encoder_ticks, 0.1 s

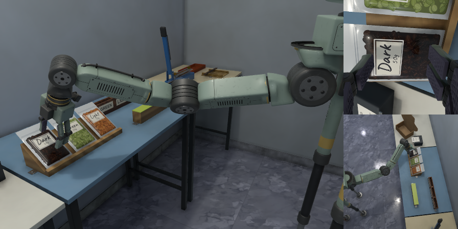R joints -1 75 -47 53 29 -94 -47, 968 214 106, 44 -10 -89, -89 10 -45, 70. Torso joints 576. Base. Camera 377 769 484, 29 -87 -40, -95 -32 0
2031,2904,1508,2645,2375,981,1513,70,576,0,0,2048

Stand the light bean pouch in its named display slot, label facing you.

2069,2895,1487,2694,2384,965,1424,103,576,0,0,2048
